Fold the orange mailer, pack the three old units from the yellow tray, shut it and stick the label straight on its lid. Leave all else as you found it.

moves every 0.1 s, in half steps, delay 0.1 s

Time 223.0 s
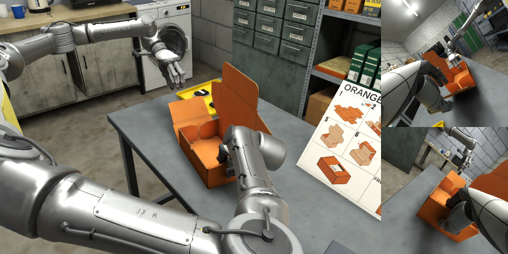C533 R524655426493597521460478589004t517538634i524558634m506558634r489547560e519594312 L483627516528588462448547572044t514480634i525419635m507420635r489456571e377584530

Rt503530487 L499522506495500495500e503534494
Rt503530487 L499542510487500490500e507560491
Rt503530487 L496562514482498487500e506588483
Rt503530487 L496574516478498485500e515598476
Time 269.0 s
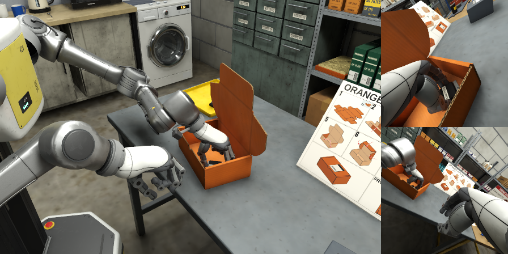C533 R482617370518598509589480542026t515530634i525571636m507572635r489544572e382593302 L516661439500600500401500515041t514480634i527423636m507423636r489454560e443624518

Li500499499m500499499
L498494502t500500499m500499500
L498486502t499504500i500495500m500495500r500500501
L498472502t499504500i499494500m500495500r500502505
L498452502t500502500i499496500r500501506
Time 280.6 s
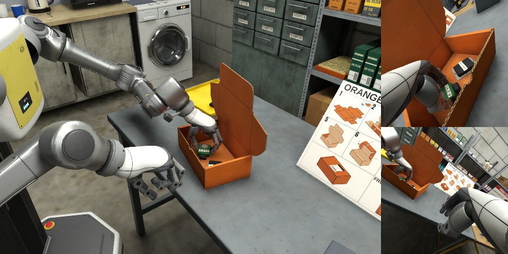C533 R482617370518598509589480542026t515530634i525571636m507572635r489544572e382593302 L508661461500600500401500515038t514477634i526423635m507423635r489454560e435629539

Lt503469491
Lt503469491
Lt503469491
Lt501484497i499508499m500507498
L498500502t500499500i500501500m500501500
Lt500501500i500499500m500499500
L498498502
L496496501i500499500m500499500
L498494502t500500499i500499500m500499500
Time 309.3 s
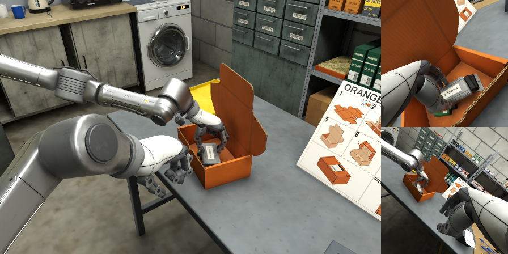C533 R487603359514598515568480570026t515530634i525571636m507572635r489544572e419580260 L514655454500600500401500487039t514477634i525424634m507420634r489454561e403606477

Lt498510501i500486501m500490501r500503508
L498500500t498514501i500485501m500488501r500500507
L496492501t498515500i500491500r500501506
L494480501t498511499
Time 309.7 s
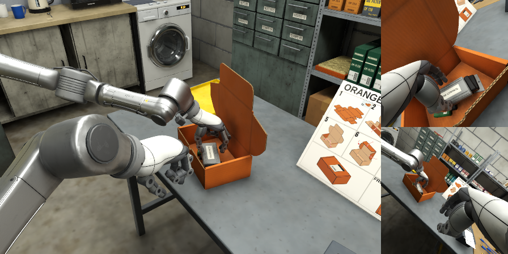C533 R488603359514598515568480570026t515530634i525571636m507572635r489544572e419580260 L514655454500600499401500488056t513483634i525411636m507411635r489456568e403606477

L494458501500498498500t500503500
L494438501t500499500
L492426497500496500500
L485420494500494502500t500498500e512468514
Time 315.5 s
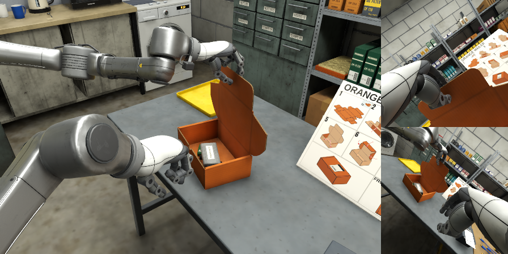C533 R488603359514598515568480570026t515530634i525571636m507572635r489544572e419580260 L530594459546587518419550468013t516466634i526438636m507437635r489456571e410588481

Lt501496501i500506500m500506500
Lt501496501i500505500m500506500
Lt501495500
Lt501494498i499505498m499502499
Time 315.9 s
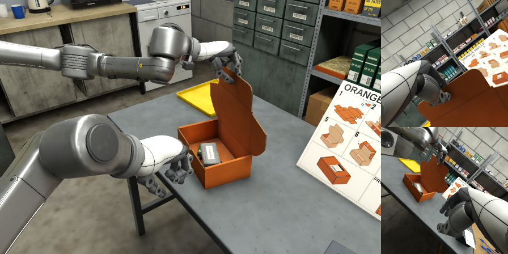C533 R488603359514598515568480570026t515530634i525571636m507572635r489544572e419580260 L530594459546587518419550468004t516463635i527442637m507444636r489456571e410588481

Lt502483493i497511495m499506495r500500497
Lt503473488i496515493m499511493
Lt503472487m499511493r500500497
Lt503473488r500500497
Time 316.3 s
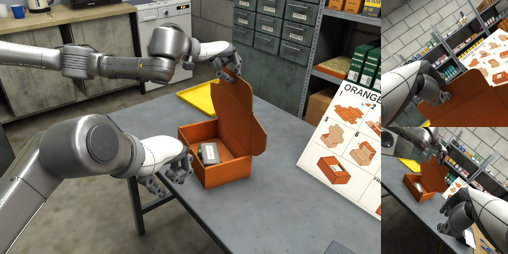C533 R488603359514598515568480570026t515530634i525571636m507572635r489544572e419580260 L531594459546587518419549468000t517460634i526446635m507445634r489456569e410588481

Lt503473489m498511494r500500497
Lt503473489r500500497
Lt503473489r500499497
Lt503473489r500499497
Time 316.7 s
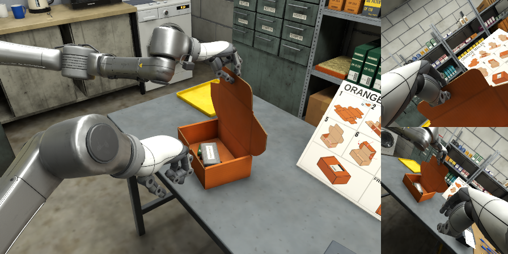C533 R488603359514598515568480570026t515530634i525571636m507572635r489544572e419580260 L531594459546587518419549468000t517460634i527446635m505445634r489456565e410588481

Lt502473489r500499497
L496494501t502473488
Lt502473488r500499498
Lt502473488
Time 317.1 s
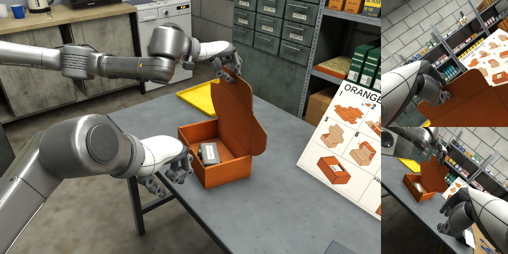C533 R488603359514598515568480570026t515530634i525571636m507572635r489544572e419580260 L530594459546587518419549468000t517460634i527446635m505445634r489455561e410588481

Lt502473488r500498499
Lt502473489
L496496501502500498500t502473489
L490498499503500492500t502473488
L482502496506500485500t502473488
L473508492509500477500t502473488i495513494
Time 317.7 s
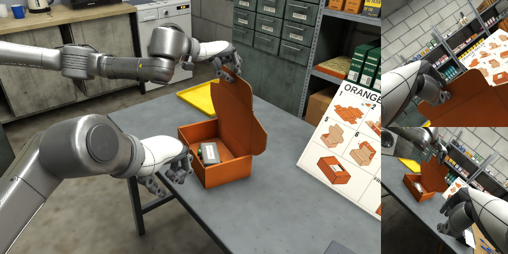C533 R488603359514598515568480570026t515530634i525571636m507572635r489544572e419580260 L530594459549585519421553468000t517460634i527446635m505445634r489453560e408591482

L467514489512500469500t501473488e471548520
L465520487515500466500t501473488
L465530489515500464500t501474489
L471540492513500463500t501474489
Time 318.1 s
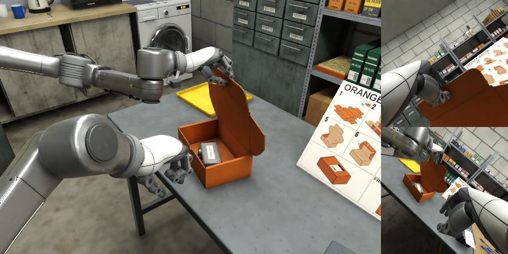C533 R487603359514598515568480570026t515530634i525571636m507572635r489544572e419579260 L525595457564573526433569473000t517460634i525445635m505445634r489453560e404599486

L477548493513500463500t500475489
L482554496515500466500t500477490i497516493m500514492
L488558496515500466500t502477490i497516493m500514492e482532496
L494558497513500465500t502477490m500513493e491520491
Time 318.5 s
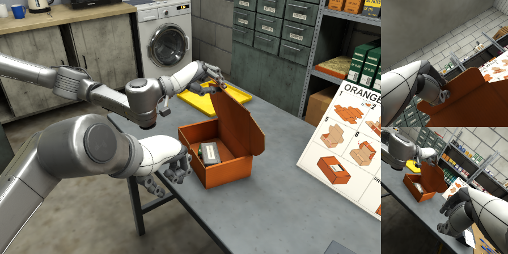C533 R487603359514598515568480570026t515530634i525571636m507572635r489544572e419580260 L519602455582547533457588483000t517457633i528444636m506444635r489453560e396611487

L496554499513500465500t503475489i493514494m500512494
L500552500515500466500t503474488i494514494
L506548503515502468500t504474488
L508540503509502477500t504474488
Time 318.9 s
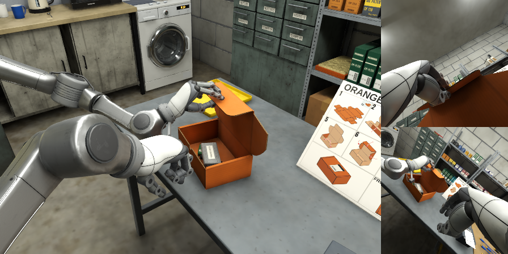C533 R487603359514598515568480570026t515530634i525571636m507572635r489544572e419580260 L519610455590523536479597491000t517459634i525444636m509443635r489453560e396613483

L508532503506500487500t504474488
L504522501503500496500
L502516500
L502512500499500506500
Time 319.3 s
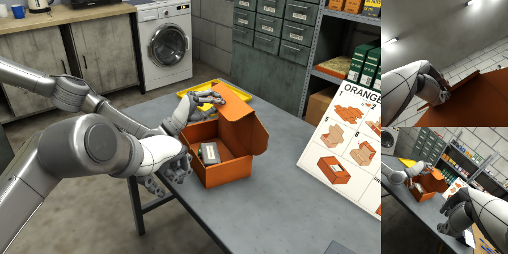C533 R487603359514598515568480570026t515530634i525571636m507572635r489544572e419580260 L520614456593506537495600497000t517459634i527443636m509441635r489453560e399613477

Lm496516492
Lt504480492i496512495m497512494
L502506500497500510500t501493498i499504499m501505498
L498502500496500512500t500501500i501500500m506500500
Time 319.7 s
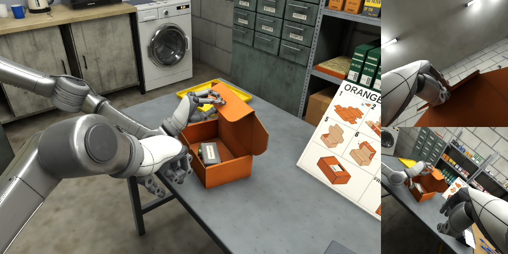C533 R487603359514598515568480570026t515530634i525571636m507572635r489544572e419580260 L520614455593506537495600497001t517459633i527442636m503441636r489453560e399613477

L496494497494500515500i500500499m502500500
L494484499494500517500t500501500i499501499m501500499
L488476496493500519500i499500499m501499499
L482472496491500519500t500503500i499498500m501497499
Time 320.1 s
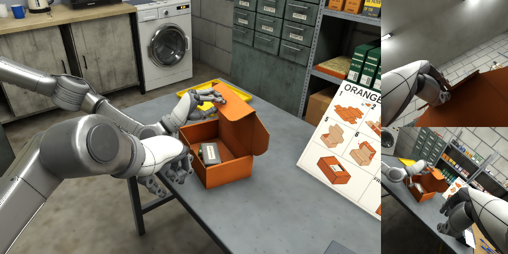C533 R488603359514598515568480570026t515530634i525571636m507572635r489544572e419580260 L519613455592515536486599494005t517460634i528440636m509439636r489453560e397614481

L474472496491500519500t499506500i499492500m500492499r500502503
L466474495494500517500t498509500i500488499m499489499r500503507
L458480496496500512500t498511500i499488497m498490500r500503507
L456484496497500508500i498489497r500501506
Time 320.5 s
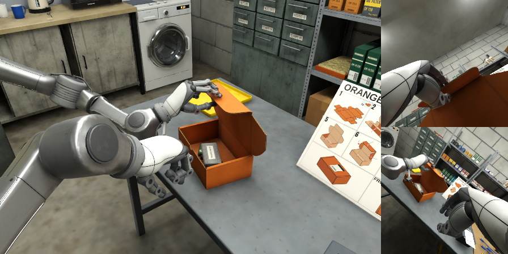C533 R488603359514598515568480570026t515530634i525571636m507572635r489544572e419580260 L515609454589530535472595489019t516466634i527431636m509431635r489455564e393616487

L456486498497498506500t499503500i499497500m498499500r500500504e481510518
L456486496497500506500i500502501m499501500r500500503e486506516
L464490497497500506500t500499500i500504501
L474492498
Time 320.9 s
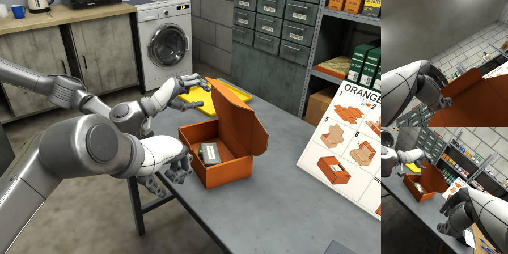C533 R488603359514598515568480570026t515530634i525571636m507572635r489544572e419580260 L505606453587536534467593487032t515473634i526424635m507426635r489456570e388619491

hold
L494498501500500500500
hold
hold
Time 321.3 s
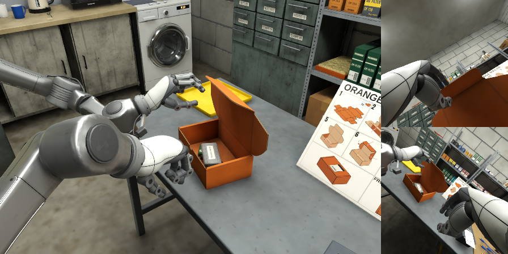C533 R488603359514598515568480570026t515530634i525571636m507572635r489544572e419580260 L502605453586537534465593486030t515473634i525426635m507426635r489456571e386620492

hold
hold
L498498500
L498500500
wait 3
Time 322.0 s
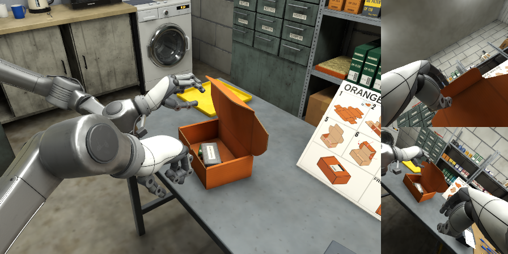C533 R488603359514598515568480570026t515530634i525571636m507572635r489544572e419580260 L502606452586537534465593486030t515473634i525426635m507426635r489456571e386620492

R503498508504504503500t500499500i500501500m500501500 L495498509494498501500t500499500i500501500m500501500
R512500516508510503500 L493498519487498504500t500496500m500502500
R524500528513518506500 L492498531479498507500t500500501i500500501m500501500
R533502537517524508500 L490496541471498508500t500498500i500501500m500501500
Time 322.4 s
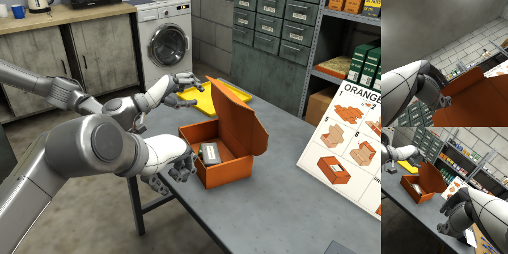C533 R491604363512597519574478564028t515529634i525572636m507573635r489544572e422582263 L502606456585543531463590478027t515471634i525426635m507428635r489456571e385621493

R539502542519526511500 L490496547466496510500t500501500i500501500m500499500
R539502542521528509500 L489498549464496509500e488506511
R539502542521528509500 L490496547464496509500
R538502544521528509500 L490496547466496511500
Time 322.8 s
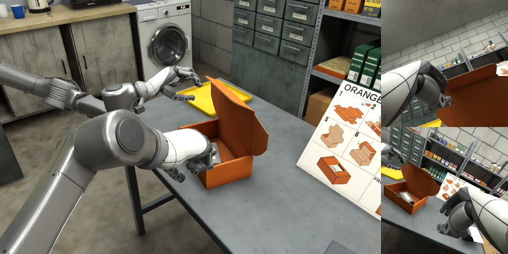C533 R498604371510595530585477547028t515529634i525572636m507573635r489544572e429590269 L500606464581554521458580457028t515471634i525427635m507427635r489456571e382623495

R538502544521528509500 L487498551466496511500m500501500
R539504542521528509500 L487498551466494510500
R538504544521528509500 L489496549464494509500e492498511
R537504541521528509500 L490498547466496511500
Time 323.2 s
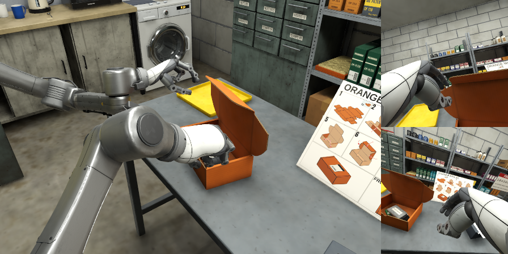C533 R508605380510590542594478525028t515529634i525572636m507573635r489544572e436601281 L498606474576565508454563437028t515471634i525427635m507428635r489456571e379624497

R537504541521528511500 L489498549466496511500
R538502544521528511500 L487498551466496510500
R538502544521528509500 L489500551466496510500
R536504543521528509500 L489500549464496511500
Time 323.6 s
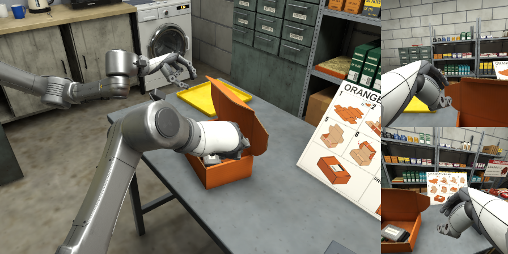C533 R517606390512584554599484502028t515529634i525572636m507573635r489544572e442611295 L496607484570571493451541423028t515471634i525427635m507428635r489456571e377624500

R536506543521528509500 L489498549464496511500e498486516
R536504543521528509500 L489498549466496510500e497484520
R537504541519526509500 L491498549468498510500
R539504540517520508500 L497502548470500510500
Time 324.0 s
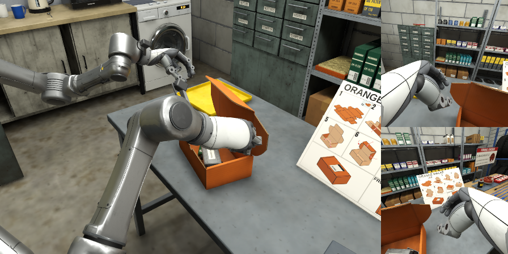C533 R527607400519575564597495478028t515529634i525572636m507573635r489544572e447619313 L495607495564572473451512414028t515471634i525427635m507428635r489456571e375621504

R546506535513504506500 L512504544479510509500
R553508527507488505500 L527506538487520504500
R556510520504476503500 L542508534494528501500
R558510516502468498500 L551510529498534500500
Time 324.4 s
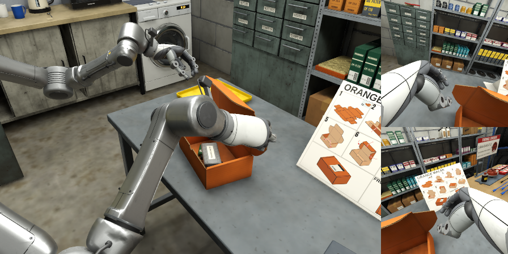C533 R536609407513571569598501481028t515529634i525572636m507573635r489544572e450619320 L499609502557571459442500419028t515471634i525427635m507428635r489456571e376617507

R559510514500464498500 L552510529500536500500
R555508514500466498500 L551510529502534498500
R541504510500474498500 L539506524502526498500
R525500506500482498500 L524502515500516498500
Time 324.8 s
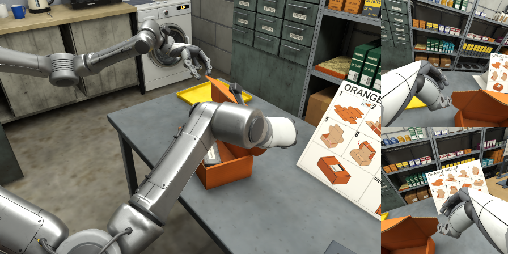C533 R548612411496571571600501505028t515529634i525572636m507573635r489544572e457610323 L510612507545570445423499436028t515471634i525427635m507428635r489456571e382606511

R512496500 L509498507500508498500
hold
hold
hold
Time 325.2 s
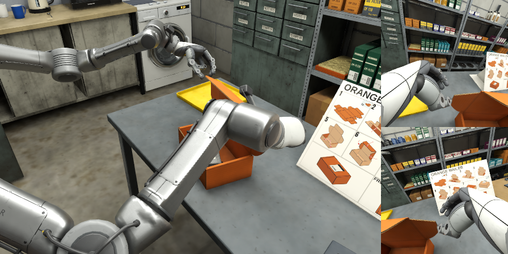C533 R551612411492571570599500511028t515529634i525572636m507573635r489544572e459606324 L512612508542570442420500441028t515471634i525427635m507428635r489456571e385602511

hold
hold
hold
R496496499
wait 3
R495500507 L501502494
R494504515500502500500 L504506486500498500500
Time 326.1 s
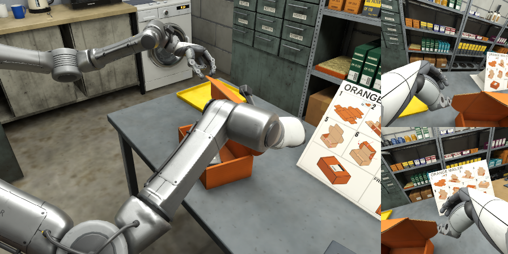C533 R551612411492571570599500511028t515529634i525572636m507573635r489544572e459606324 L512612508542570443420500440028t515471634i525427635m507428635r489456571e385602511

R491508525502506500500 L509510477500494500500
R488512531502508500500 L512514469500492498500
R487516537500508498500 L513516465500492498500
R487516535500508498500e498514528 L513516467500492500500
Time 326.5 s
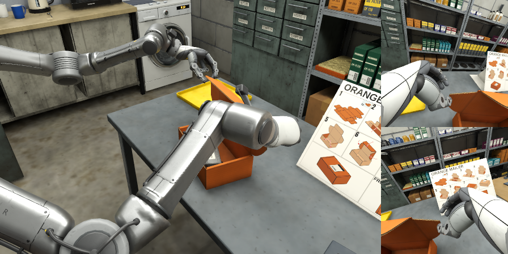C533 R550614415494570571600501507028t515529634i525572636m507573635r489544572e458609327 L515615504544570444422500438028t515471634i525427635m507428635r489456571e386604508

R488512529500506500500 L510512473500492500500
R491506519500504500500 L505506480
L501502490
R495500503
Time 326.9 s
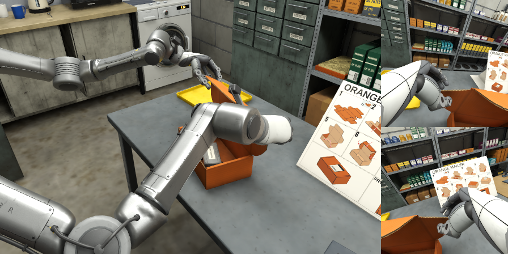C533 R548617422498570571600500503028t515529634i525572636m507573635r489544572e457612331 L518618498547570447425500434028t515471634i525427635m507428635r489456571e388607503

L496498499
hold
Rt500501501i500497500m500498500 Lt500499500i500501500m500501500
Rt501504501i500494500m500495500 Lt501495500i500504500m500504500
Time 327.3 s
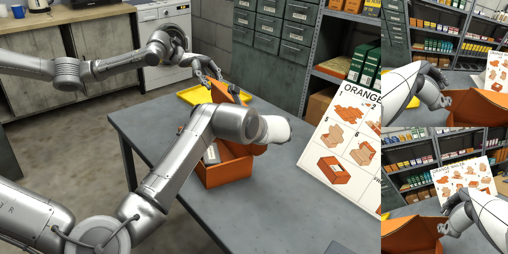C533 R548618422498570571600500503028t515529634i525572636m507573635r489544572e457612331 L518618498547570447425500434028t515471634i525427635m507428635r489456571e388607503

Rt501505500i500494500m500495500 Li500505500m500504500
Rt501506500i500493500m500495500 Lt501496500i500505500m500505500
Rt501506500i500493500m500495500 Lt501496500i500505500m500505500
Rt501505500i500493500m500495500 Li500505500m500505500
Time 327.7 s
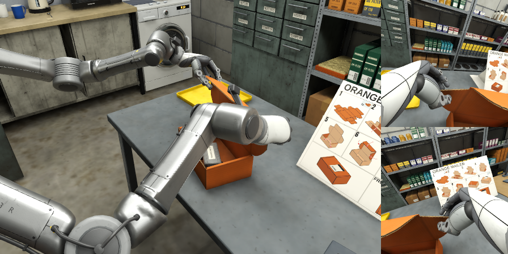C533 R548618422498570571600500503015t516535635i526564636m507567635r489544572e457612331 L518618498547570447425500434017t516466634i525433635m507433635r489456571e388607503

Rt501505500i500493500m500494500 Lt501497500i500505500m500505500
Rt501505500i500494499m500494500 Lt501497500i500505500m500505500
Rt501505500m500494500 Lt501496500i500505500m500505500
Rt500504499i500497499m499498499 Li500505500m500505500
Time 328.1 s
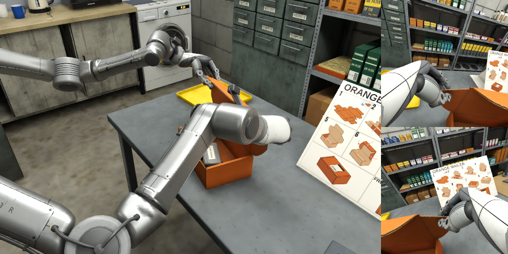C533 R548618422498570571600500503002t517540635i526556636m507560636r489544572e457612331 L518618498547570447425500434006t516462634i525440636m507439635r489456571e388607503

Rt501512496i499494498m499495497r500500498 Lt501496500i500505500m500501500
Rt502520492i497491497m499491495r500500497 Lt500494498i499503499m500503498
Rt502521491i497490496m499490494r500500497 Lt501486495i498505497m499507496r500500497
Rt502521491i497488495m499489494r500500497 Lt502481492i498507496m499511494
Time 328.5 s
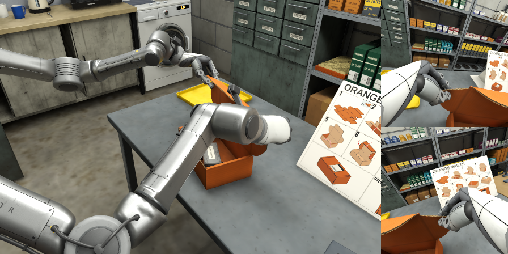C533 R548618422498570571600500503000t517542634i526555636m507560636r489544570e457612331 L518618498547570447425500434001t517460634i525444636m507441636r489456571e388607503

Rt502521492r500500497 Lt501482493r500500497
Rt502521492r500500497 Lt501482493i499508497m499511495r500500497
Rt502521492r500501497 Lt501483494r500500497
Rt502521492m499490496r500501497 Lt501482493r500500497
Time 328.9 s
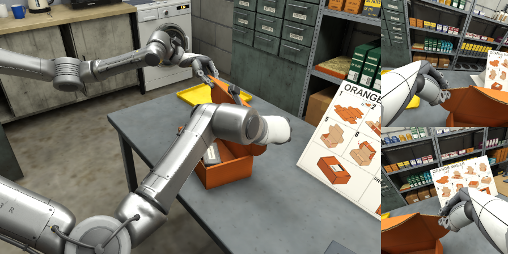C533 R548618422498570571600500503000t517542634i527554635m507559635r489544566e457612331 L518618498547570447425500434000t517458633i525445634m507441635r489456567e388607503

Rt502521492r500501497 Lt501482493r500499497
Rt502521491r500501497 Lt501482493r500499497
Rt502522491m500491495 L496498501498498500500t501482493r500499497
R492496499500504500500t502522492r500501498 L492498499498496500500t501482493r500499498
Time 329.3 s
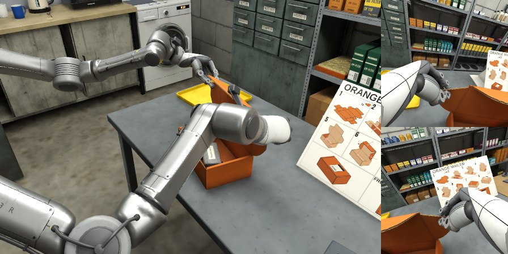C533 R548618422498570571600500503000t517542634i527554635m506558635r489545562e457612331 L518618498547570447425500434000t517458634i526445635m507442635r489455563e388607503

R484498498502510500500t502522491 L487498494498490500500t501482493e494512497
R472498498502520500500t502522491 L478498487498480498500t501482493i498507497m499511494r500498499e487528490
R460498499502528498500t502522491 L469500478498472498500t501482493
R453498506504532499500t502521491i495488495 L468500467498468498500t501482493
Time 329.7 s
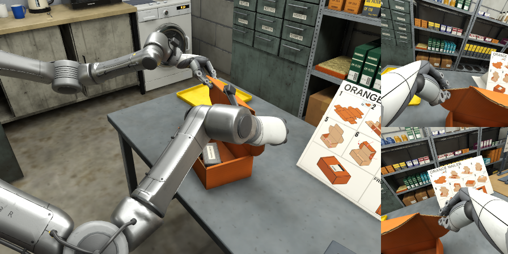C533 R546618421503570572600500495000t517542634i527554635m507558635r489546560e455616331 L516618497552569450431500428000t517458634i526445635m507442635r489454561e386611502

R452498514504534499500t502521491 L471498460497464495500t500482493
R452498524504534499500t502520492 L480498453497464495500t500482493
R455498530504534499500t502520492i495486494 L487500450497466495500t500482493i497509496m500508496e514524445
R459500537504534499500t502520492 L495500449497466495500t500482493i497511496m500506498e520508458
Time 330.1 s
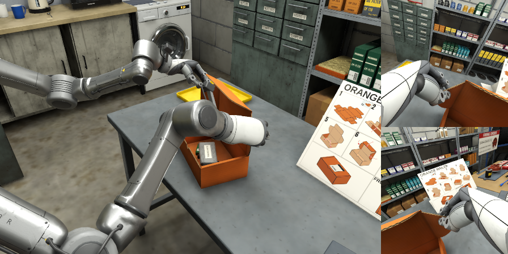C533 R538618422522568570595500470000t517543634i527556636m507557634r489546560e448626336 L510618491565567464451500413000t517458633i526443635m506445633r489453560e384621493

R464500543504534499500t502520492m499494498 L501502450499466496500t500482493i498510496m500504498e527496463
R470500542504530499500t502521492m499496499 L506502454498472498500t500481492e529488468
R479498537502522498500t502522491m500498499 L510500459498480498500t500481492e528484474
R482502528503512496500t502523491m500499499 L504502468499488496500t500481492e516490488
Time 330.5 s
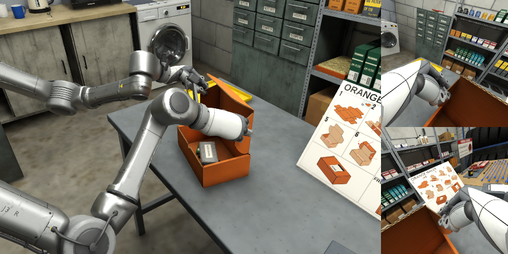C533 R531618428542565564583500445000t517541635i527558637m506554634r489546560e442632352 L510618483574565483478500403001t517459634i525440636m506444634r489453560e389621485

R482506516505502495500t502523491 L496506473499498494500t500481493i498513495e500502502
R475512507507496493500t502523491i494482493 L485514476499506490500t500482493e482512516
R465520501511494491500t503523491m500499500 L475522474496508485500t500482493e467524520
R460530499516494490500t502522491 L469532474494508483500t500482493i497515495e456536510
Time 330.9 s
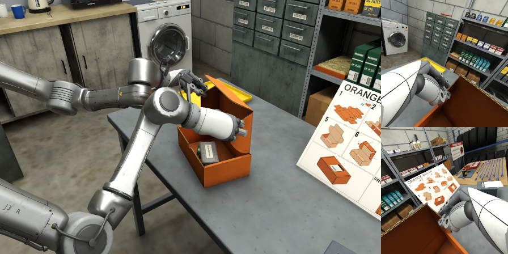C533 R529618428548561563580500440000t517541635i527559637m507555634r489546560e439635352 L508618481578561487484501401002t517459634i526438636m507443634r489453560e387623486

R460538495516496490500t502522491m500497499 L467538473495508481500t500482493e451544501
R465544493516494490500t502522491 L471542476497508481500t500482493
R469548494517494490500t502521492e446536464 L472548480497508481500t500482492
R473546492517492490500t502520492m499494497 L476546485495510481500t499482493
